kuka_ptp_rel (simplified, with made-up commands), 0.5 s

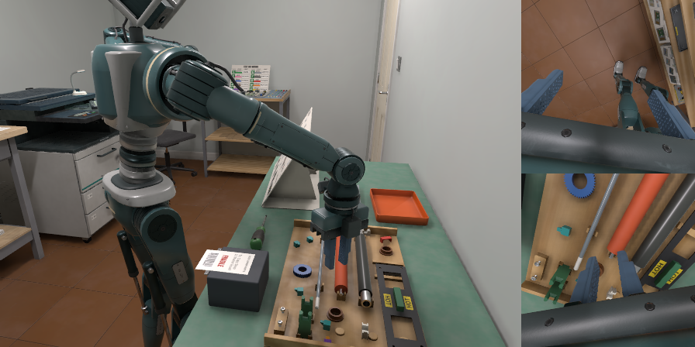R joints 75 117 -106 90 -83 61 -108, 151 -658 96, 0 0 -100, 98 -19 0, 25. L joints -31 114 32 121 107 -79 42, 367 328 268, 0 0 -100, 0 -100 0, 110. Torso joints 508. Base. Camera -370 -1065 532, 58 74 -35, 78 -62 -1

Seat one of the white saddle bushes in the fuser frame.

R: PTP_REL {A1 3.31, A2 -3.81, A3 -5.89, A4 -15.07, A5 6.93, A6 -0.45, A7 1.10}
L: PTP_REL {A1 0.11, A2 0.00, A3 0.04, A4 -0.02, A5 0.09, A6 -0.12, A7 -0.02}
SET_torso({t1 -0.8})
